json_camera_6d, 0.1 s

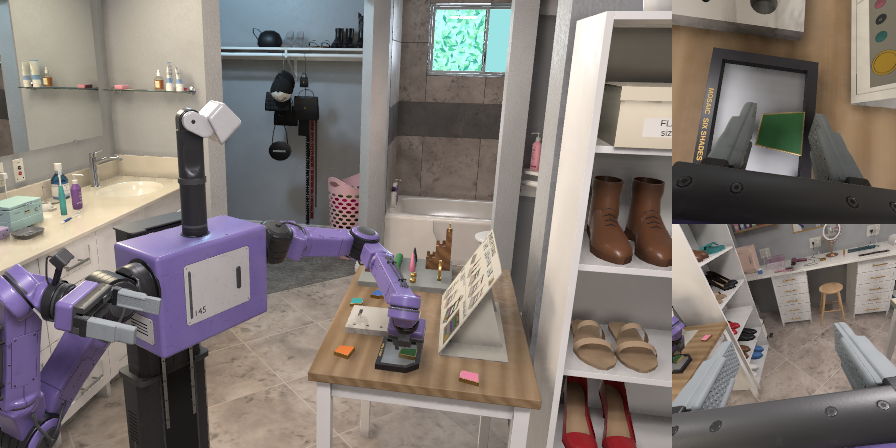R -320 157 937, 98 21 -1, -8 30 -95, 94. L 204 339 1592, 15 62 77, 96 9 -26, 53. Base. Camera 809, 1 -96 -28
{"right": {"position": [-0.320, 0.157, 0.937], "rotation": [0.198, -0.932, -0.305, -0.076, 0.296, -0.952], "gripper": 0.094}, "left": {"position": [0.204, 0.339, 1.592], "rotation": [0.234, -0.780, 0.581, 0.960, 0.092, -0.263], "gripper": 0.053}, "base": [0.000, 0.000, 0.000]}

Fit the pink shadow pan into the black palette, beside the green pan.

{"right": {"position": [-0.320, 0.157, 0.937], "rotation": [0.198, -0.932, -0.305, -0.076, 0.295, -0.952], "gripper": 0.094}, "left": {"position": [0.213, 0.307, 1.576], "rotation": [0.242, -0.771, 0.589, 0.958, 0.094, -0.271], "gripper": 0.073}, "base": [0.000, 0.000, 0.000]}
